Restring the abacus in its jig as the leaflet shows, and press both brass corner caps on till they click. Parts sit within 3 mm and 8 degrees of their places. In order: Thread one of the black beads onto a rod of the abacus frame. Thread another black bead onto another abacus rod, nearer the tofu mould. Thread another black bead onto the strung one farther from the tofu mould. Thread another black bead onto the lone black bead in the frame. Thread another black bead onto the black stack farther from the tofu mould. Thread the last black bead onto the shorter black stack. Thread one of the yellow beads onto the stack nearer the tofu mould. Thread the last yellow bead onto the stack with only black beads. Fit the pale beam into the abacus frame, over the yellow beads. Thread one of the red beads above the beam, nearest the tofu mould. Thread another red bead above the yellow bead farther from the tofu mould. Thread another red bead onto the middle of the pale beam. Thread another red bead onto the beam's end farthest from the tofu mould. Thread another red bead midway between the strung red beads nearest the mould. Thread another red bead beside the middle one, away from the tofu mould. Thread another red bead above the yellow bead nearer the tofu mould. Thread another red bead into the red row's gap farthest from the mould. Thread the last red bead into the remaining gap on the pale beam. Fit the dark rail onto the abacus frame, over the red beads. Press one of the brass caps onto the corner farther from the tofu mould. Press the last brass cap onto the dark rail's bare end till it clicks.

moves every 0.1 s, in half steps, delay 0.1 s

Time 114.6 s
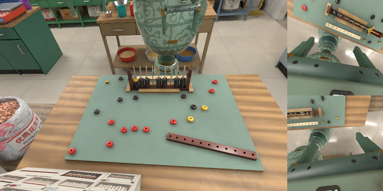C547 R446549410500600499400500491110e417484476 L531573405500600500400500491110e601506416

hold
B502498497
B507494490
R498500500 L498500500 B514489482
B519484474
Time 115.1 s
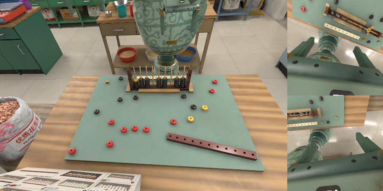C547 R443549410500600499400500493110e416484476 L529572403500600500400500493110e599506414

B522481468
B524480466
B524480468
B521483472
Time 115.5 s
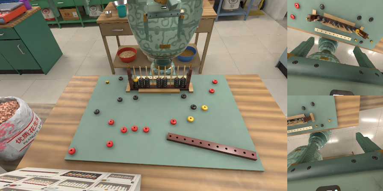C547 R428549408500600499400500502110e408484477 L512573393500600500400500502110e585506399

B515487478
B509493488
hold
hold
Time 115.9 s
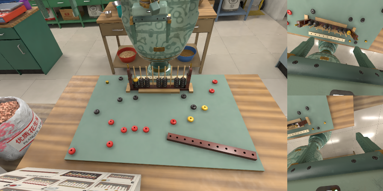C547 R419549407501600499400501507110e402484477 L503573388500600500400500508110e574506388

hold
hold
hold
hold
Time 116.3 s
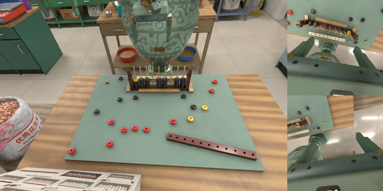C547 R420549407500600499400500507110e402484477 L503573388500600500400500508110e574506388

hold
R502500500 L502500500
R500510500e496514497 L500510500e497498504
R500528500e493534496 L500528500e494502507
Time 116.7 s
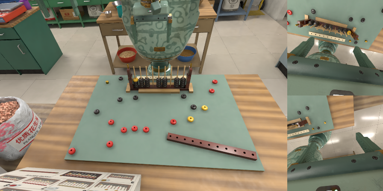C547 R420549407500600499400500507110e402484477 L503573388500600500400500508110e574506388

R500544498e491548496 L500544500e493512505
R498550498e489554494 L500552498e494522501
R500546500e489554496 L500548498e494526499
R502540502e490552498 L500540500e496524499
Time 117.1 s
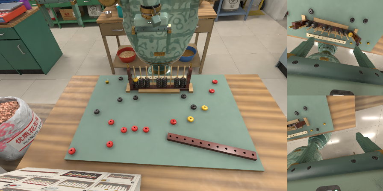C547 R420559407500600499400500507110e400492476 L503583388500600500400500508110e573509389

R502532502e492550500 L501530504e498520502
R501518504e497542504 L501518504e499510506
L502504502
hold
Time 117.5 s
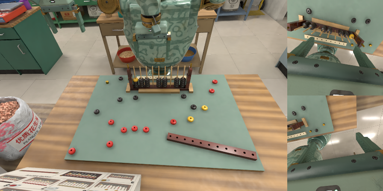C547 R420565407500600499400500507110e399503476 L503588389500600500400500508110e572513389

hold
hold
L498502498500502500497
L496502497500510500500
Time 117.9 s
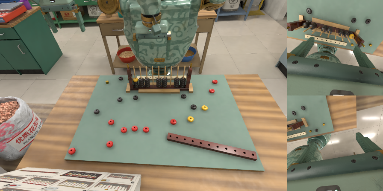C547 R420564407500600499400500507110e399503477 L503588389500600500400500508110e572513390

L495502497498518500493
L491502494496528501500
L488502491496534501495
L488504491496538501500
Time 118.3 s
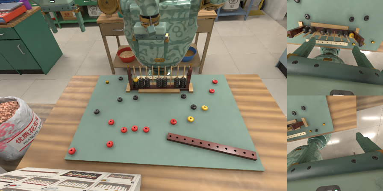C547 R420564407500600499400500507110e399503477 L502589387500600498403500523098e572515388

L488504491496538501496
L485504493495538503500
L485504493495538503495
L487504493497538504500
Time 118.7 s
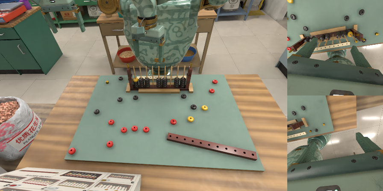C547 R420564407500600499400500507110e399503477 L499590385498600495413500550089e571519386

L488504491497538504495
L486504491497536504500
L485502493497536504496
L485502493495538503500
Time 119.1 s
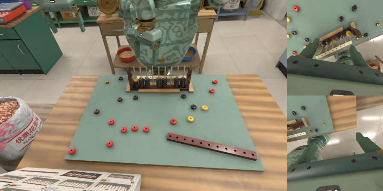C547 R420564407500600499400500507110e399503477 L496591383494600495430500572080e570525383

L487504493497538504495
L487504493497536504500
L487504493497536504496
L485504493497538505500
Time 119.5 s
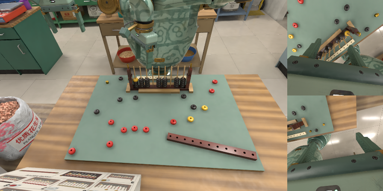C547 R420564407500600499400500507110e399503477 L493591382490599495453500588071e570530381

L485502493499538506495
L487502493499538504500
L487504495499536504496
L485508495499536506500
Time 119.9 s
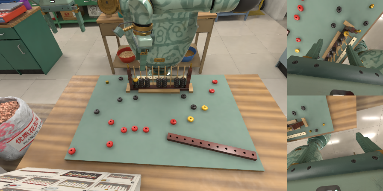C547 R420564407500600499400500507110e399503477 L490592380486599497479500598062e570536379

L485512495499538506495
L487520493499538504500
L487526493499538504495
L487534495501536504500
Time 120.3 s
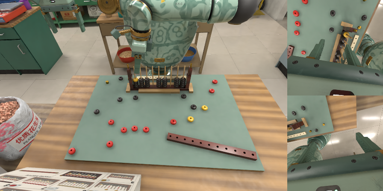C547 R420564407500600499400500507110e399503477 L487596378483598501507500600052e569544378

L487542495501536504496
L487550493501538506500
L487556495501538506495
L487558495501536504500
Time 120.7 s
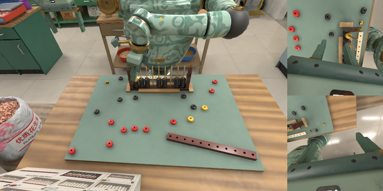C547 R420564407500600499400500507110e399503477 L484607377480598509538499593043e566558377

L487560495501536504496
L489560496501538504500
L489558496501536504497
L491550496501530504500
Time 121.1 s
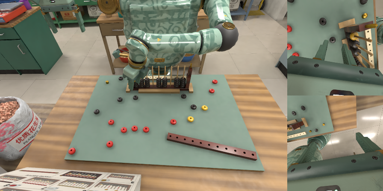C547 R420564407500600499400500507110e399503477 L482618376481597515559499581036e564567378

L493538496502524502500
L496520499500514502500
hold
hold
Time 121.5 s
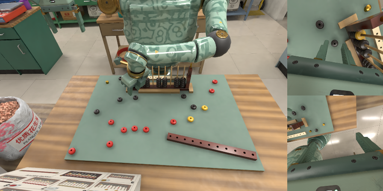C547 R420564407500600499400500507110e399503477 L480625375482597519570500571036e561574380

hold
L500500500
L500504500
L502522500
L504542501
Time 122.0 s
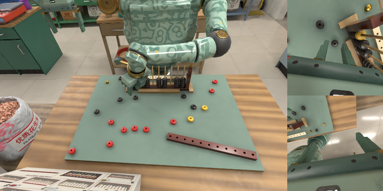C547 R420564407500600499400500507110e399503477 L480626375481597518570500571036e561576380

L504546501
L502536500
L500524500
L500516502500500500464
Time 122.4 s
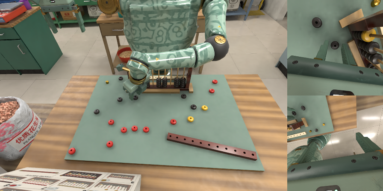C547 R420564407500600499400500507110e399503477 L481635375481597518570500571036e561581382

hold
L500500500
hold
R502502498500500500494 L500492500
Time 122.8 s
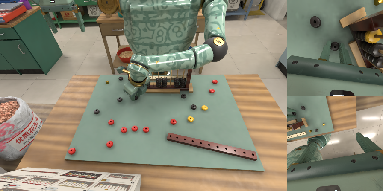C547 R420564407500600499400500507110e399503477 L481636375482597518570500571024e561581382

R512518490500496500500 L502472502
R527538479500494500490 L504446503500498498500
R542560466500490500500 L510420502500496498500
R550572457500488500490 L516402503500492500500
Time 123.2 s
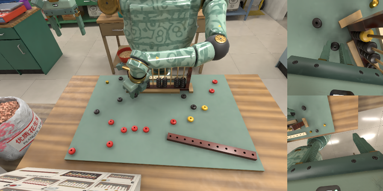C547 R423568405500600500400500505094e398503472 L481630375482597518570500572024e561578381

R554578454500488500500 L525396507500486500500
R556580455498488500489e498512402 L532396511500482498500
R556580455498486500500e501522398 L544406513502476498500
R556580455498486500490e501534396 L554416517502468498500
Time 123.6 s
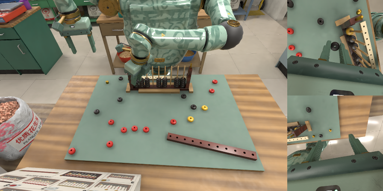C547 R434585396500600501400500496073e398504453 L485609377480597515562501578024e567563377

R556580455498486500500e503544396 L561436519502464500500
R556580455498486498489e505556399 L564456517502464500500
R556580455498488498500e508566402 L565476520502464498500
R554580454496488499490e517568408 L563490519500464498500
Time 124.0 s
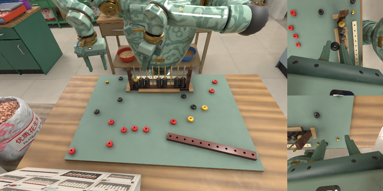C547 R446602387499600501401500486052e400512430 L497595380476597510541501591024e582552377

R555580452496486499500e532558413 L563498519500462498500e569490510
R554578454498486498494e541552421 L566504518502462498500e569494514
R547566461498490498500e531558437 L566506518502462500500
R537550471498492500500e522550455 L564504517500464500500
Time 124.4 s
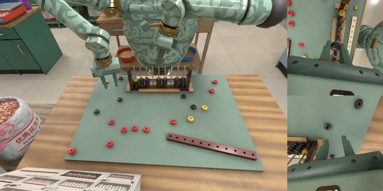C547 R457619377500600501403500477036e407525411 L511594385475597504515500599024e596549379

R519528486e509532477 L554504517500470498500
Re501510494 L542502513502476498500
L523502507
L507500504500496500500
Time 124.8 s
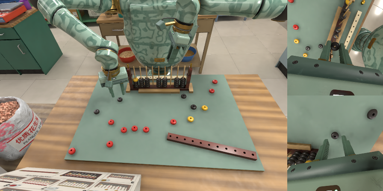C547 R462626373500600501403500474036e411532405 L522595388474597498492500600024e608547384

hold
hold
L500500500
hold
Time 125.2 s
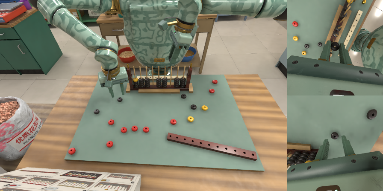C547 R462625373500600500403500474036e410532405 L523595388474597497490500600024e609546384

L500508500
L500522502
R500504502 L500530502
R502514502 L500528500
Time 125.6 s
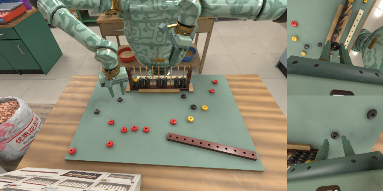C547 R462626373500600500403500474036e410532405 L523598388474597498491500600024e609548384

R501522504500498500500 L500532500
R501524504 L500546500
R502528502 L500562502
R500530500 L500572500
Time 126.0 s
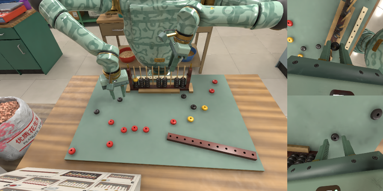C547 R463631374500600500404500473036e411535403 L523609388475597498491500600024e609556384

R500528500 L500566500
R500520502 L500548502
R500510502498500500464 L500526502500500500512
hold
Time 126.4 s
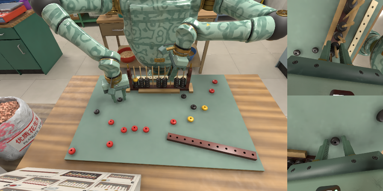C547 R463636374500600500404500473036e412537402 L523620388475597498491500600025e608563384

R500498502
Re496504499
hold
hold
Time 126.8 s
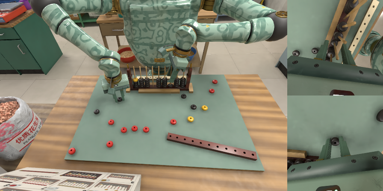C547 R463636374500600500404500473022e411538402 L523620388475597498491500600036e608564384

hold
L502498500
R500496500 L502494500
R500478500 L500470502
R500454502 L500442502
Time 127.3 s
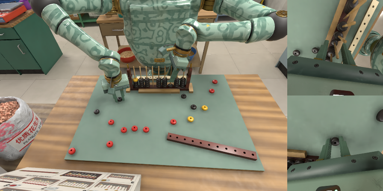C547 R463634374500600500404500473022e411537403 L523618388475597498491500600036e609562384

R496428501500498500500e489458524 L500414500
R491412502502496500500e483452533 L503400496
R487404503502494500500e477454540 L518412473500496498500
R483404505500492500500 L535440448501490496500
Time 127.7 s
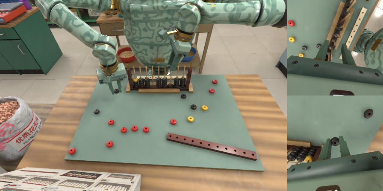C547 R461617374500600500404500471022e408527409 L524599386475597497490500599036e610549385

R477406503500490500500 L545492430501488494500
R473408505502488500500 L548542426499488494500
R470406506502488500500e480470547 L546572428499490494500
R470410506502488500500e480476545 L542582433499490494500
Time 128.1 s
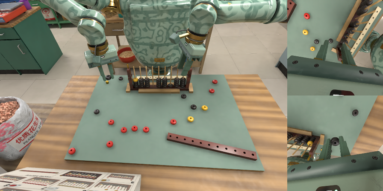C547 R455597375501600499407500463022e402519420 L534604371479598496482500598036e616553388

R474424507502488500500 L542586437501490494500
R480442506502490500500 L539586441501490496500
R489468502 L535576448499492496500
L527560461499494496500
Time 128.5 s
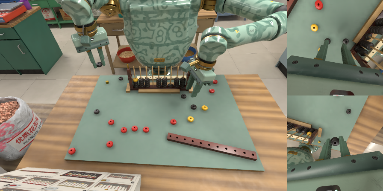C547 R451585376501600500410501457022e400516425 L542620360482598497476499597036e618561389

L515534479498496498500
hold
hold
R500498502
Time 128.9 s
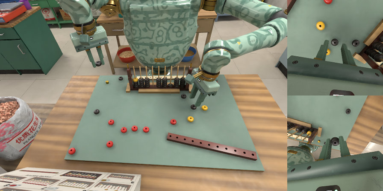C547 R451585376501600500410501457022e400516426 L545626356484599496473500596036e618565390

L500500500
hold
R498500502
R491496502500502500500
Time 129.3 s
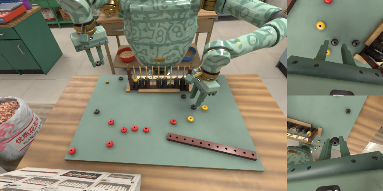C547 R451585376501600500410501457022e400516426 L545626356484599496473500596036e618565390

R481492504500504502500
R468488508500508502500
R456484513500512500500
R445480517500514500500e476498546
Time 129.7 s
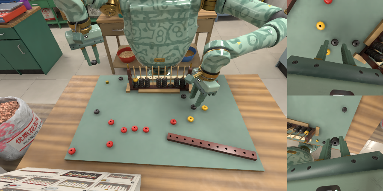C547 R446583377500600500408500461022e398516429 L545626356484599496473500596036e618565390

R436478521500516500500e477496552
R431476527500518500500e476498558
R428478534502518502500e475504562
R426480540502520502500e476508565
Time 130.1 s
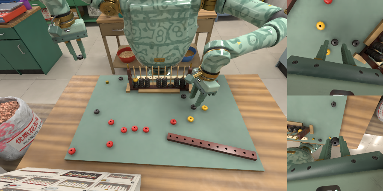C547 R430578382501600499404501474022e391516443 L545626356484599496473500596036e618565390

R429484545502520502500e476512568
R433488549502520502500e478518569
R438496552502518502500e478524567
R446504552502516500500e479532563
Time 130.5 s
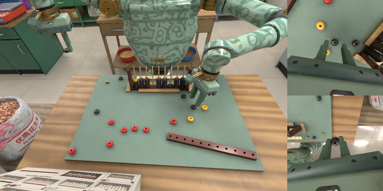C547 R417576390501600499401500486022e387519454 L545626356484599496473500596036e618565390

R455510552502512500500e482536558
R465518550502508502500e482546549
R478526545e480560539
R494536538502496500500e477580522
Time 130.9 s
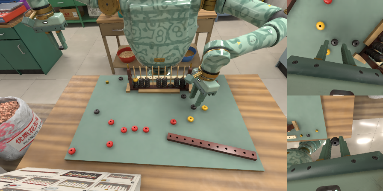C547 R408579400501600499400501494022e382529467 L545626356484599496473500596036e618565390

R509540526502488500500e476604497
R518532512502484500500e483600474
R520522502502484502500e488576467
R521516498502486502500e494552470
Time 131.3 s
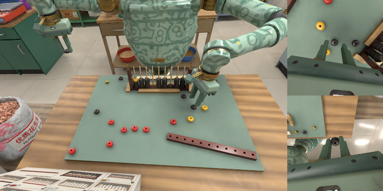C547 R410586404501600500401501485022e377548467 L545626356484599496473500596036e618565390

R523512497500484500500e499534473 Le498504500
R528510494500482500500e500524471 Le502506500
R531508488500478500500e499520467
R532504484500476500500e502514462
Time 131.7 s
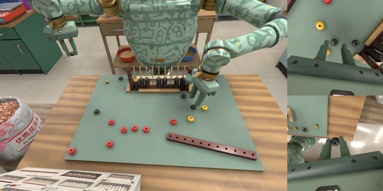C547 R415588403500600500404500474022e377557461 L545626356484599496473500596036e618566390

R532502484500476498500e504510460
R532498484500476500500e504506460
R530496484500478500500e503502464
R528494485498478500500e507498465
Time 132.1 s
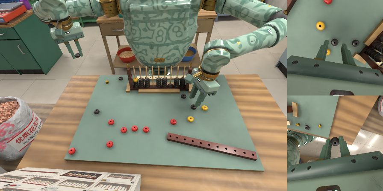C547 R422589400500600500410500457022e378559452 L545626356484599496473500596036e618566390

R525492487498480500500e506496471
R520492490500484500500e506498473
R516494491500486498500e504498480
R511496494500490498500e502496488
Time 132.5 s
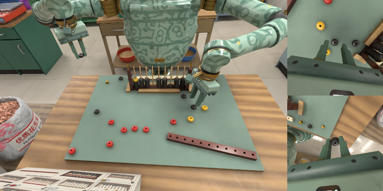C547 R427587397500600500417500444022e379558445 L545626356484599496473500596036e618566390

R507496497
hold
hold
R523502499500496502500
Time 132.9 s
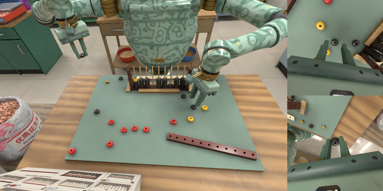C547 R428587396500600500418500442022e380558444 L545626356484599496473500596036e618566390

R550504496500492502500e510496459
R577508492500488500500e521486437
R594510489500484498500e530484423
R600510490500482498500e540484414
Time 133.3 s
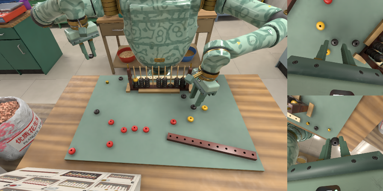C547 R440588395499600500422500437022e382557436 L545626356484599496473500596036e618566390

R602510491498484500500
R602510491498484500500
R604510489500482498500
R604510489500484498500
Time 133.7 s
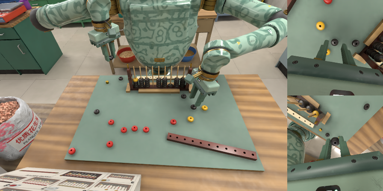C547 R461591394499600500431499428022e393554417 L545626356484599496473500596036e618566390

R604512491498484498500e582508421
R602512491498484498500e586516428
R602512489500482498500e591516435
R604510489500482498500e596512442
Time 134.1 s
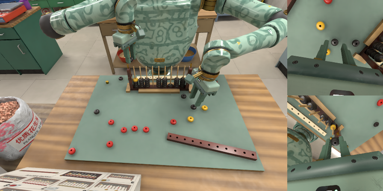C547 R485594391499600500442500419022e416555397 L545626356484599496473500596036e618566390

R600510490498484498500e593512454
R585510493498486498500e583514466
R564506495498490498500e562512478
R535504499
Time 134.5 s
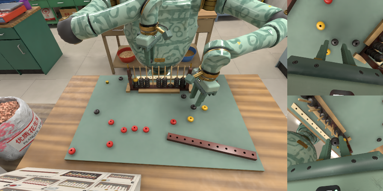C547 R503596390499600500450499413022e433557389 L545626356484599496473500596036e618566390

R513500499500498498500
R502500500
hold
R500500502
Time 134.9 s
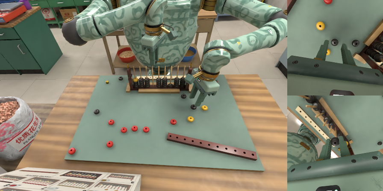C547 R505596390500600500451500413022e435558389 L545626356484599496473500596036e618566390

R495508503
R489516506
R488516508
R493512505 L500500502
